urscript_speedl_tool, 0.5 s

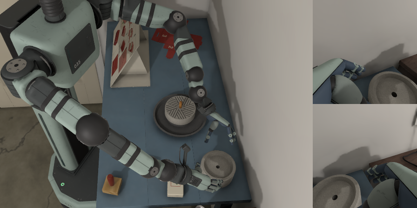R 184 1054 517, 45 66 60, 74 10 -66, 81, tips 13 -11 103, 17 90 104, 3 90 105, -11 90 102. L 238 1051 648, -8 67 -73, -100 -9 2, 81, tips 13 11 103, 17 -87 105, 3 -90 105, -11 -90 102. Base. Camera 1167, 0 78 62, 100 0 0

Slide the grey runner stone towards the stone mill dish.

speedl(in_tool([0.004, -0.004, 0.001, 0.00, 0.00, 0.00]), a=5) # right
rq_move(0) # right
set_thumb([0.000, 0.000, 0.000]) # right
set_index([0.000, 0.000, 0.000]) # right
set_middle([0.000, 0.000, 0.000]) # right
set_ring([0.000, 0.000, 0.000]) # right
speedl(in_tool([-0.002, 0.001, -0.005, 0.00, 0.00, 0.00]), a=5) # left
rq_move(0) # left
set_thumb([0.000, 0.000, 0.000]) # left
set_index([0.000, 0.000, 0.000]) # left
set_middle([0.000, 0.000, 0.000]) # left
set_ring([0.000, 0.000, 0.000]) # left
set_base([0.022, -0.036, 0.004])
